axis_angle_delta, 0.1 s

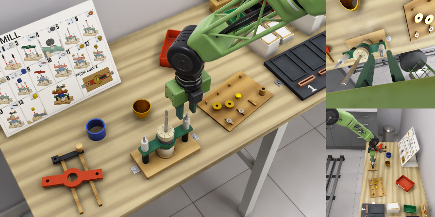R 868 53 146, -1 1 -100, -48 -88 0, 32. Base. Camera 575 704 1099, 30 -53 -79, -87 -50 1

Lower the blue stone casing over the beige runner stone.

position: 2.9 1.3 1.5; rotation: 0.27 0.59 -0.76 6.8; gripper: 4.2
base: 0.0 0.0 0.0
